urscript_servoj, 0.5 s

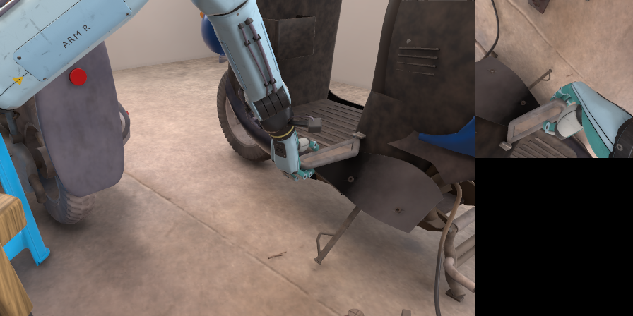R joints 68 50 29 101 99 -11 59, 821 -584 334, 76 -54 -36, -29 22 -93, 40, tips 15 21 125, 21 76 125, 4 75 125, -13 80 121, -27 76 109. Torso joints 82. Camera -88 -545 744, 90 14 -41, 15 -99 -1
servoj([1.1933, 0.8669, 0.5023, 1.7608, 1.7263, -0.2000, 1.0318])
rq_move(150)
set_thumb([0.015, 0.021, 0.125])
set_index([0.021, 0.076, 0.125])
set_middle([0.004, 0.075, 0.125])
set_ring([-0.013, 0.080, 0.121])
set_little([-0.027, 0.076, 0.109])
set_torso([0.082])

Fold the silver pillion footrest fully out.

servoj([1.2134, 0.7466, 0.4954, 1.9683, 1.3055, -0.1925, 1.5066])
rq_move(144)
set_thumb([0.015, 0.020, 0.125])
set_index([0.021, 0.075, 0.125])
set_ring([-0.013, 0.076, 0.121])
set_little([-0.028, 0.077, 0.109])
